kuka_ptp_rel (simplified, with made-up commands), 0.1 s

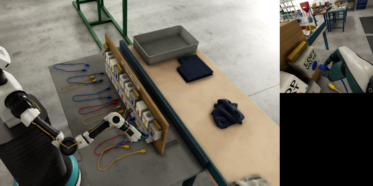R joints 22 50 84 1 -75 116, 513 -668 198, 69 -20 -70, -27 -96 0, 3, tips 12 33 124, 16 58 126, 7 45 63, -10 43 56, -22 42 51. Torso joints 369. Base. Camera -140 -1274 1506, 48 50 -72, 75 -67 4

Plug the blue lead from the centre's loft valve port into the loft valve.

PTP_REL {A1 0.95, A2 -0.61, A3 -0.93, A4 -0.50, A5 0.29, A6 -0.69}
GRIP(0.0)
